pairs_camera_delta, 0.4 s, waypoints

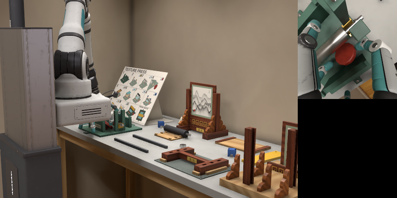R -213 114 1970, 30 92 25, -81 38 -45, 158, tips 0 -94 145, 41 -13 146, 63 86 138, -68 94 130, -43 -14 147. Base. Camera 494, 0 -99 -17

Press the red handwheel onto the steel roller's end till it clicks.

position x=+5 y=+8 z=+3 rotation rx=-0.1 ry=+0.0 rz=+0.0 thumb thumb_x=+0 thumb_y=-1 thumb_z=+0 index index_x=+0 index_y=+0 index_z=+0 middle middle_x=+0 middle_y=+0 middle_z=+0 ring ring_x=-1 ring_y=+1 ring_z=-1 little little_x=+0 little_y=+0 little_z=+0 | base forward=+0 left=+0 turn_left=+0.0
